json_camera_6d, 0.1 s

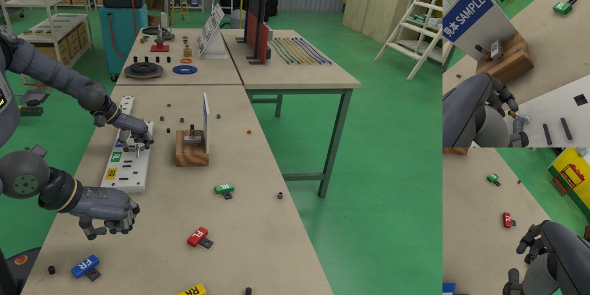R -212 168 659, 2 84 55, 88 -28 40, 14, tips 17 27 107, 18 67 108, 6 44 74, -10 40 67, -21 39 60. L -264 12 1067, 2 84 54, -96 18 -23, 6, tips 17 -30 107, 18 -57 109, 7 -45 63, -10 -43 56, -22 -42 51. Base. Camera 621, 3 -85 -52
{"right": {"position": [-0.212, 0.168, 0.659], "rotation": [-0.483, -0.471, 0.738, 0.875, -0.278, 0.396], "gripper": 0.014, "thumb": [0.017, 0.027, 0.107], "index": [0.018, 0.067, 0.108], "middle": [0.006, 0.044, 0.074], "ring": [-0.010, 0.040, 0.067], "little": [-0.021, 0.039, 0.060]}, "left": {"position": [-0.264, 0.012, 1.067], "rotation": [0.288, 0.516, -0.807, -0.957, 0.175, -0.230], "gripper": 0.006, "thumb": [0.017, -0.030, 0.107], "index": [0.018, -0.057, 0.109], "middle": [0.007, -0.045, 0.063], "ring": [-0.010, -0.043, 0.056], "little": [-0.022, -0.042, 0.051]}, "base": [0.000, 0.000, 0.000]}

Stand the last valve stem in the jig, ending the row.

{"right": {"position": [-0.212, 0.167, 0.659], "rotation": [-0.483, -0.470, 0.738, 0.875, -0.278, 0.396], "gripper": 0.014, "thumb": [0.017, 0.027, 0.107], "index": [0.018, 0.067, 0.108], "middle": [0.006, 0.044, 0.075], "ring": [-0.010, 0.040, 0.067], "little": [-0.021, 0.039, 0.060]}, "left": {"position": [-0.263, -0.010, 1.056], "rotation": [0.288, 0.512, -0.809, -0.957, 0.173, -0.231], "gripper": 0.016, "thumb": [0.017, -0.026, 0.107], "index": [0.018, -0.068, 0.108], "middle": [0.007, -0.044, 0.069], "ring": [-0.010, -0.042, 0.060], "little": [-0.021, -0.040, 0.056]}, "base": [0.000, 0.000, 0.000]}
